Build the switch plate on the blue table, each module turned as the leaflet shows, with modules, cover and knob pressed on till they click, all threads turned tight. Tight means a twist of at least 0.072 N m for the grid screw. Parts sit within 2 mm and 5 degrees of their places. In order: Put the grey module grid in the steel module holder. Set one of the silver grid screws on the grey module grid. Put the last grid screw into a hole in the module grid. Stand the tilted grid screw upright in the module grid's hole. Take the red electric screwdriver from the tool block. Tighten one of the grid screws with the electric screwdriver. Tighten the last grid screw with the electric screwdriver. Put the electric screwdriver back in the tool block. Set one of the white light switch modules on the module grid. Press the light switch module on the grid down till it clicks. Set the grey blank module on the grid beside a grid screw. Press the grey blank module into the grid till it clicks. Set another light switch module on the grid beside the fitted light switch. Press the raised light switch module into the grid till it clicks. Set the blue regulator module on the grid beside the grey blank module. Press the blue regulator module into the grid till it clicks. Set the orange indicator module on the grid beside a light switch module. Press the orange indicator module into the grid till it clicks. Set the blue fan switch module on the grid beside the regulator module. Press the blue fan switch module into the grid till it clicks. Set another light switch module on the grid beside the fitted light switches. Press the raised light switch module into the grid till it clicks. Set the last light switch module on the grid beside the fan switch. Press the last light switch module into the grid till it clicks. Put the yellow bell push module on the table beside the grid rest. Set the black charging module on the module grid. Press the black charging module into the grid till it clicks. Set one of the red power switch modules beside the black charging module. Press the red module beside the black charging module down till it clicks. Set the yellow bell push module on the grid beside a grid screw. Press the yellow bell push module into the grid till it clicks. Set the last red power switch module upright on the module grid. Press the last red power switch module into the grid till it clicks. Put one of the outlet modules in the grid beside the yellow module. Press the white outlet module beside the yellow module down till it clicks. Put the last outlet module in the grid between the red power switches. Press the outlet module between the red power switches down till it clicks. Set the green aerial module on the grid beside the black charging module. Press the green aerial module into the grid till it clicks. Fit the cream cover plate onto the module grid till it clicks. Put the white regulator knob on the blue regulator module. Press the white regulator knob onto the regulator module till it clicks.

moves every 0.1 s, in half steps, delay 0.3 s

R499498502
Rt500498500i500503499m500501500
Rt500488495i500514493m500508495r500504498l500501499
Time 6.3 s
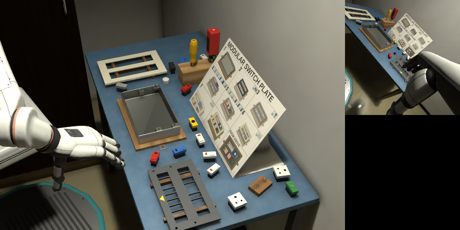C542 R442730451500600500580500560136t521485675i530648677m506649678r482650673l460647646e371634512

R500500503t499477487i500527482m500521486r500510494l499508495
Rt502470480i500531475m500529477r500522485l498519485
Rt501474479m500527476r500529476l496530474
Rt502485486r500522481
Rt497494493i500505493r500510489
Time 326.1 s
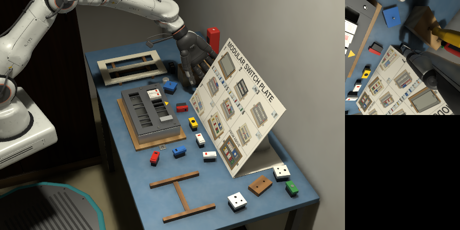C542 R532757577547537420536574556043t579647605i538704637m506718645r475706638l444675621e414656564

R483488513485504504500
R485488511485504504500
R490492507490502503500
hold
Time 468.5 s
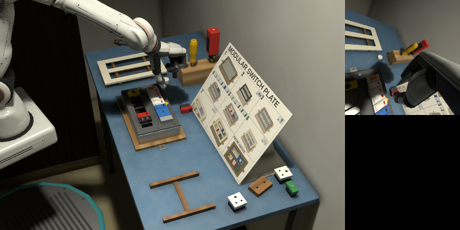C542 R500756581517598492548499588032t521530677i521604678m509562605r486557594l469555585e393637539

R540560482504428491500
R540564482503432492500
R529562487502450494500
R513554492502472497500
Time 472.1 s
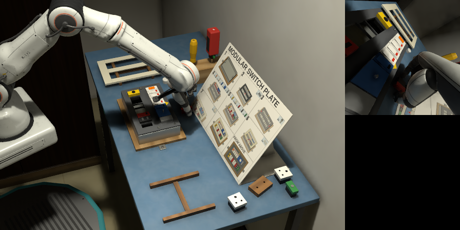C542 R513785578528596507470501595029t521532677i521602678m509561605r486557594l469555585e426661537

Rt500504500i500494500
Rt500504500i501493500
Rt500504500i501493500
Rt500504500i501492500
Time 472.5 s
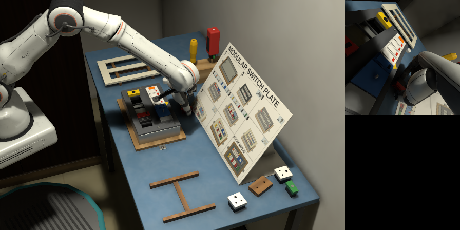C542 R513785578528596507470501595021t522537677i521597678m509561605r486557594l469555585e426661537

Rt499500500i500496499
Rt500505499i501492498m500500499r500500499l501500499
Rt501511497i502487496m500500496r500500496l501501496
Rt501516495i502484495m500499495
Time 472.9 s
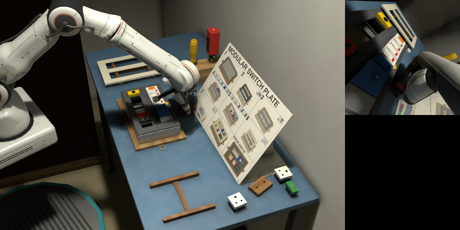C542 R513785578528596508470501595016t522540677i522593679m509561605r486557594l469555585e426661537

Rm500500495r500500496l501501496
Rt501516496i502484496m500500495r500500496l501501496
Rt501512498i501489498m500500495r500501496
Rt501513498i502488497m500500496r500501496l500501497
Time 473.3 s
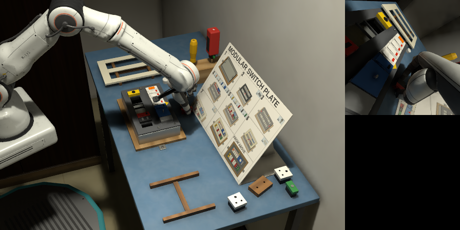C542 R513785578528596507470501595014t521540676i522590678m509561601r486557590l470556581e426661537

Rt501515497i502486496m500500496r500501496l500501497
Rt502517496i503485496m500500496r500501496l500501497
Rm500500496r500501496l500501497
Rm500501496l500501497
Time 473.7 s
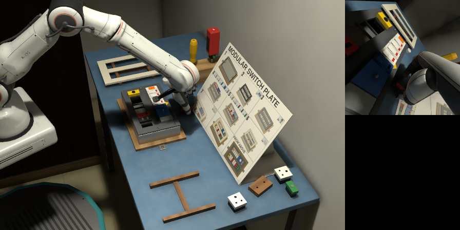C542 R513785578528596507470501595014t521540677i521590679m509562596r486557585l470557577e426661537

Rr500502498l500501498
hold
Rm500501499r499502499
hold
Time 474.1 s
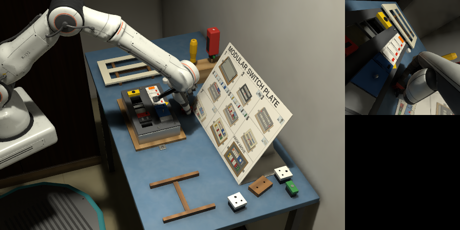C542 R513785578528596507470501595015t521541677i522590679m510562591r486558581l469559573e426661537

R497498500
R497494500
R497488500t502514496i501487496r500501499
R497482500t501509498i500491498m500501499
R498478499t501508498i500493498
R498474499m499500500
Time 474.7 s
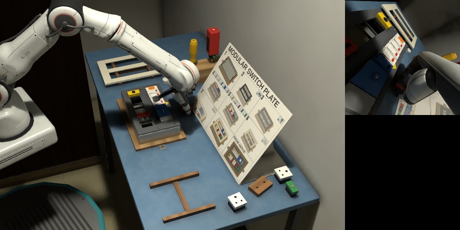C542 R513784578528596507470502595015t522541677i522590679m510564589r485560580l469559572e426660537

R498476499i501492498m499499501r500500501
Rt501507498l501500501
hold
hold
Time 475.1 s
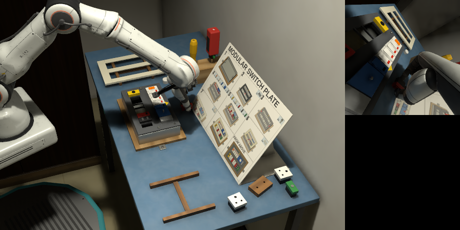C542 R513779578528596507470502595016t522541677i521591679m509564589r486561580l469559572e424658537

hold
R498480499
R500460493500502500500
R504438468500510500500t500508499i501491498
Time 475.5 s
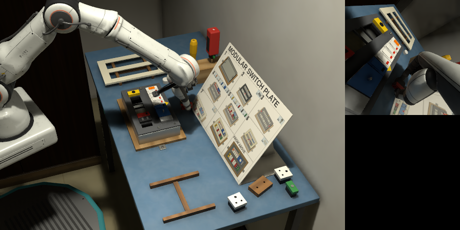C542 R513779578528596507470502595016t522540676i521591679m509563589r486561581l469559573e424658537

R505428439500518500500i501492498
R508430414502526501500i501491498
R510442401502532501500t500510497i501490497r500500499
R512466392500534500500t501512497i502488497l500500499
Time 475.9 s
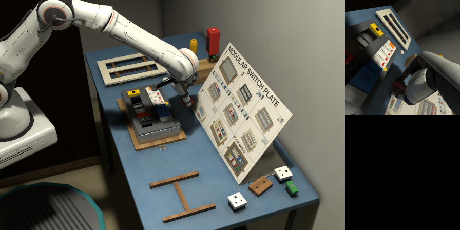C542 R514768571529596505477502597016t522540677i521591679m509563589r486561581l469559573e418653534

R513486386500536500500t501513496i502487496
R512520392499534502500t501515496i502486496m500501500
R512546402499530502500t501516496i502484496
R507578429498522499500r499501499
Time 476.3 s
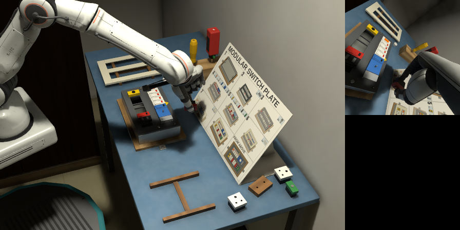C542 R517760547529596499502500600015t522541677i522591678m509563589r486561580l469559572e412648526

R505592459498514499500
R500578483
R499550494
R497522500
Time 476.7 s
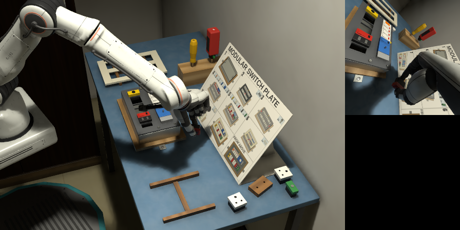C542 R519775531527596495519500598015t522541676i521591679m509564589r485561579l469559572e417653520

R496508502t500513497i502486496
Rt500512497i502487496
Rt500507499i501492498m500500499
Rm500499500
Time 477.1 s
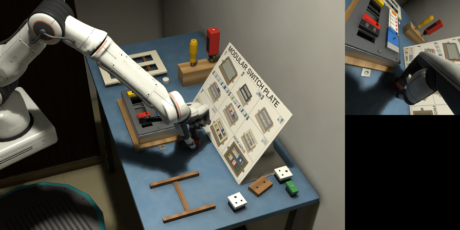C542 R519782530527596494520500598015t522541676i521591679m509564589r485561579l469559572e420655519

R499504502m500500501l501500501
R500510503502502501500r500500501
R499512502
R500510500
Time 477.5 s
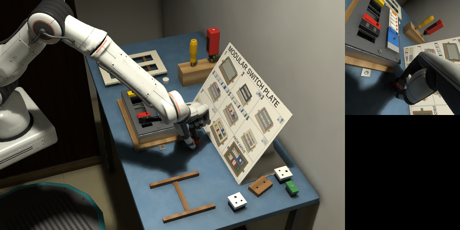C542 R519782530528596494520501598016t521540677i521591678m509564589r485561579l469559572e420656519

R498508499
R497504500
R497500500
hold
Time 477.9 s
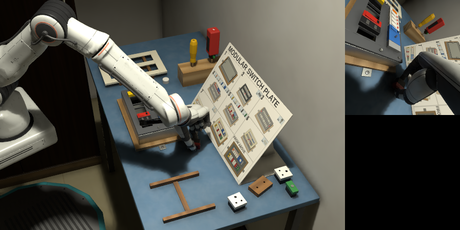C542 R519785530527596494521500598016t521540677i521591678m509564590r485561581l469559573e421657519

hold
Rt500504499i500496499
Rt500499500i500499500
Ri500501500
Rt500498500i500502500
Rt500498500i500502500
Rt500497500i500503500
Rt500493500i500508500m500498504r500499502l501498503
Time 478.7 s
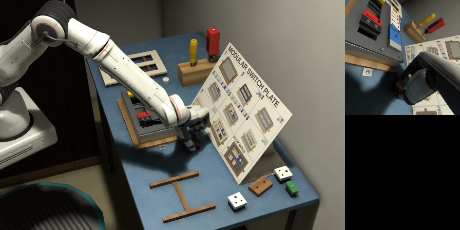C542 R519785531527596494521500598019t521539677i521593679m509564590r485561581l469559573e421657519

Rt500491500i500513499m500500506r500497508l500498504
Rt500493500i500509500m500498510r500499506l501497508
Ri500504500m500500509r500499503
Rm500499508r500498505l500500504
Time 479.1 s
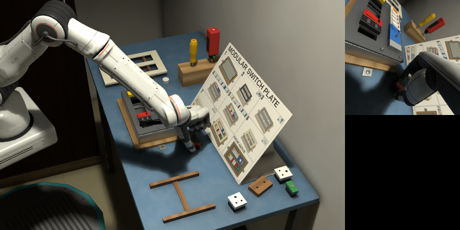C542 R519785530527596494521500598029t521532677i521601678m509563593r486559583l469558575e421657519

Ri500499500m500500505r500497505l500500503
hold
Rr500500503l501500502
R497496500r500501502l501500502
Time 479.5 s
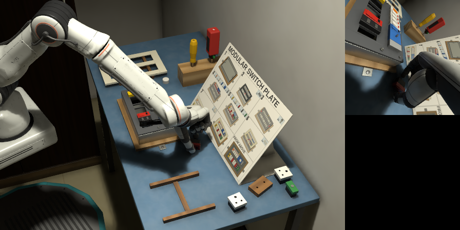C542 R519785531527596494521500598034t521528677i521605678m509562604r486557591l469556582e421657519

Rm500500501l501499501
hold
hold
R497492500
R497482500
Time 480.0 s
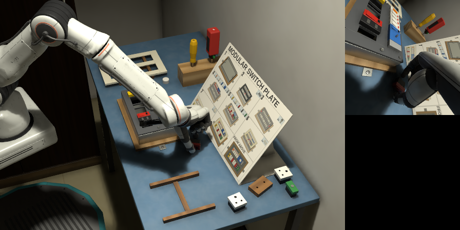C542 R519785531527596494521500598034t521528677i521605678m509562605r486557594l470555584e421657519

R500470500
R499462502
R497466500
hold
hold
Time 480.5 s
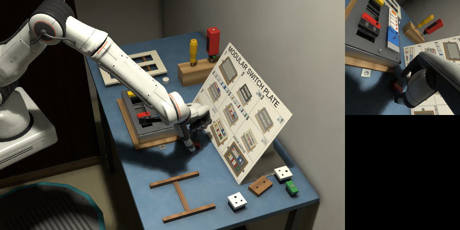C542 R519781530527596494521500598034t521528677i521605678m509562605r486557594l470555584e419655519

hold
hold
R497480500t500497500i500503500
R500464500500504503500
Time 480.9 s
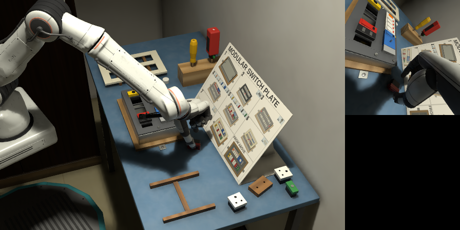C542 R519778531527596494521500598034t521528677i521605678m509562605r486557594l470555584e418654519

R501458498503520512500
R501464498508536520500
R502478497511550525500
R505492494516560529500
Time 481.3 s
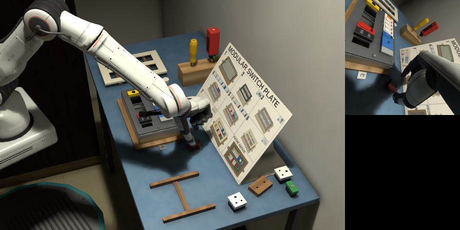C542 R519773530525597494524500597037t521526677i521607678m509562606r486557594l470555584e416652520

R506502492520562530500
R504504491526562526500
R501504488526562522500
R497504488529562518500
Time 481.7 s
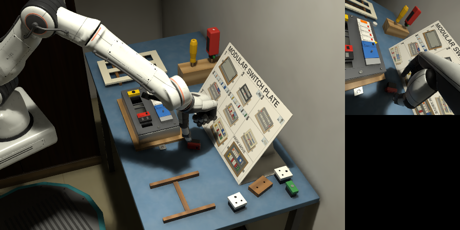C542 R519770529502600499560500580038t521525677i521608678m509562606r486557594l470555584e416652520

R497504488532562514500
R495506486533562509500
R494506488535562506500
R491508489535560503500
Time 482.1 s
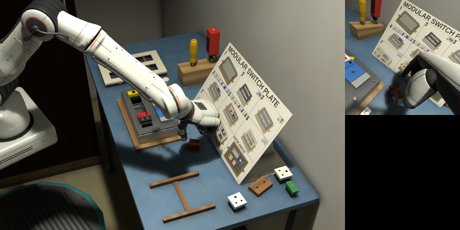C542 R519771528490597523590499543038t521525677i521608678m509562606r486557594l470555584e415652517

R490516490533556499500
R491524491528550496500
R492530494518534496500
R494532498507516497500
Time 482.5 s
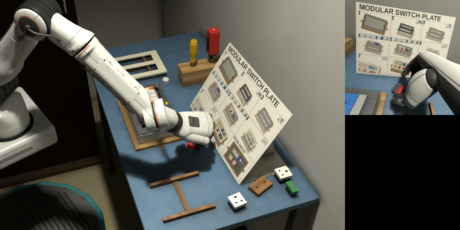C542 R519772527502586550600499498038t521525677i521608678m509562606r486557594l470555584e412650515

R497522500
hold
hold
hold
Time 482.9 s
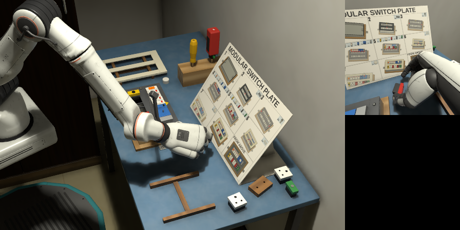C542 R519778526516580558597499476038t521525677i521608678m509562606r486557594l470555584e413651514

R499508502
R499518502502498501500
R499522502
R499520502
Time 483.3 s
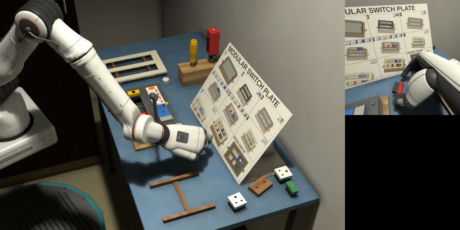C542 R519779526516580558597498476038t521525677i521608678m509562606r486557594l470555584e414652514

R499516502
R499510502
R498504499
R497502500
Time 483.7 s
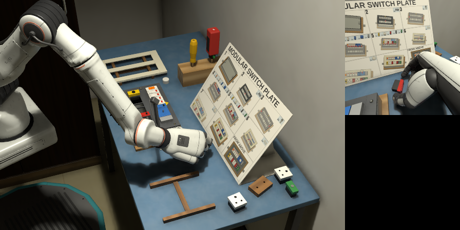C542 R519784527514580559597499477038t521525677i521608678m509562606r486557594l470555584e417655513

hold
hold
hold
Rt501507500i500494500
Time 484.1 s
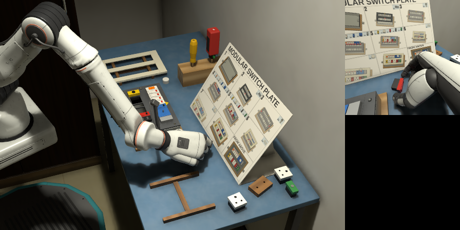C542 R519785527515579559597499477038t521525677i521608678m509562606r486557594l470555584e417655513

hold
Rt500507500i500494500
Rt500505500i500493500
Rt500505500i500493500
Rt500505500i500493500
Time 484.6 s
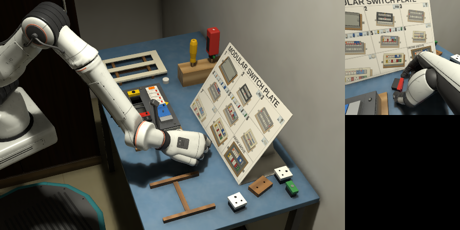C542 R519785527515580559597499477029t522532677i522602678m509562606r486557594l470555584e417655513

Rt500501499i500497499
Rt500506498i500492498m500500498r500500498l500501499
Rt501512497i502487497m500499495r500500496l501501496
Rt501517496i502485496r500500496
Rt501516497m500500495r500500496l501501496
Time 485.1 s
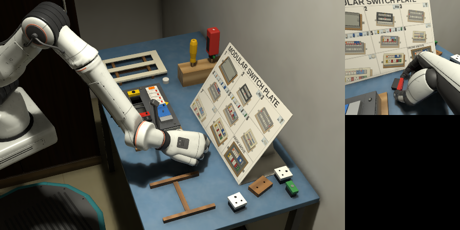C542 R519785527515580559597499477024t521534677i522597679m509562606r486557594l470555584e417655513

Rm500500495r500500496l501501496
Rr500501496
Rm500500496r500501496l500501497
Rm500500496r500501496l500501497
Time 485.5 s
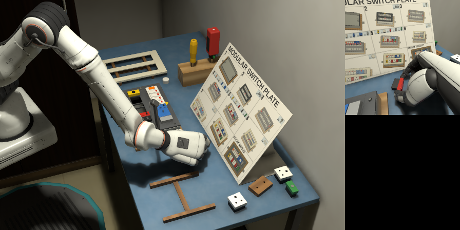C542 R519785527515580559597499477022t521535676i522596678m509561600r486557589l470557580e417655513

hold
Rm500500496r500501496l500501497
hold
Rm500501497r499502498l500501498
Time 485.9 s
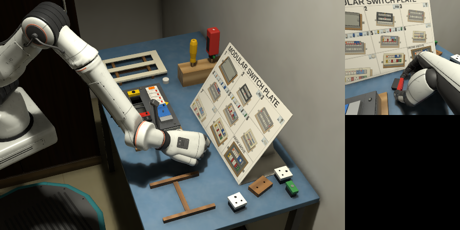C542 R519785527515580559597499477022t521535676i522596678m509561594r486558584l469558575e417655513

hold
Rm500502498r499502499
R498496499
R497494500
R499488502
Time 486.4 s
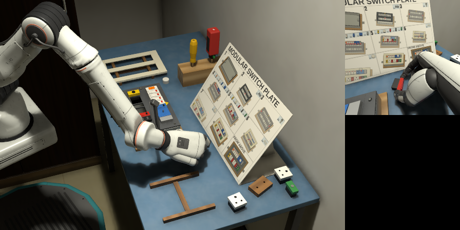C542 R519785527515580559597499477023t521535677i522596678m509563590r486560580l469559573e417655513

R499484502
R497476500
R497464500
R494440505496498502500
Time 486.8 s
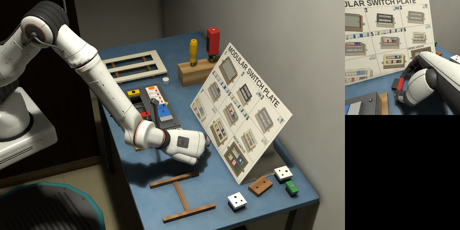C542 R519784527515580559597499477023t521535676i522596678m509564589r485560580l469559573e416654513

R485410514488496503500
R477396525480492503500
R467402535474488506500
R461418541470488508500
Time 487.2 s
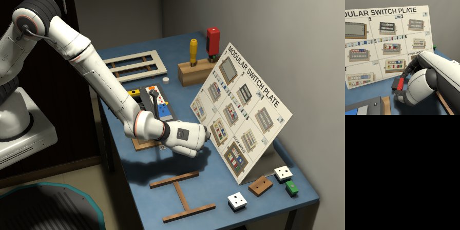C542 R518771528513582556598499478023t521535677i522596678m509564589r485560580l469559573e408647517

R463432540468488506500
R466450537469488505500
R467460535471488506500
R465466534472488504500
